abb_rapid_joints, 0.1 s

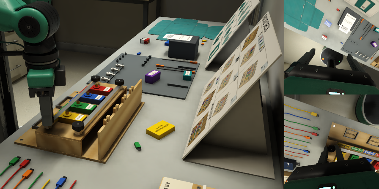R joints 60 110 -74 105 -84 75 165, 331 -682 78, 0 0 -100, -18 98 0, 25. L joints 117 30 -95 95 -66 97 -115, 563 111 319, 0 0 -100, 0 -100 0, 110. Torso joints 554. Base. Camera 526 -1298 431, 2 90 -43, 100 0 3
T_ROB_R: MoveAbsJ [60.1,109.9,-74.1,104.8,-83.6,75.2,165.1], vmax, fine, tool0;
T_ROB_R: g_MoveTo 24.9;
T_ROB_L: MoveAbsJ [117.1,30.4,-94.8,94.6,-66.0,97.1,-115.3], vmax, fine, tool0;
T_ROB_L: g_MoveTo 110.0;
Set_torso [554.3];
Set_base [0.0,0.0,0.0];

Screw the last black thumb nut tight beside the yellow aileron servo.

T_ROB_R: MoveAbsJ [60.0,110.0,-74.0,105.0,-83.7,75.0,166.6], vmax, fine, tool0;
T_ROB_R: g_MoveTo 16.7;
Set_base [0.0,-0.1,0.0];
